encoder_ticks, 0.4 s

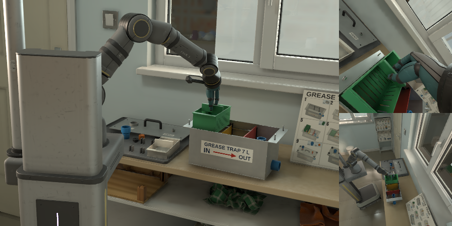R joints 52 34 -3 88 48 35 -74, 437 -389 217, 4 -2 -100, 96 -26 4, 4, tips 14 30 105, 17 47 106, 4 46 105. Torso joints 576. Base. Camera -1311 -408 692, 96 10 -28, 11 -99 3
2640,2433,2012,3051,2592,2444,1210,4,14,30,105,17,47,106,4,46,105,576,0,0,2048

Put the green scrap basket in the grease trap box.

2653,2454,2028,3058,2612,2421,1177,0,14,37,103,17,43,104,4,43,104,576,0,0,2048
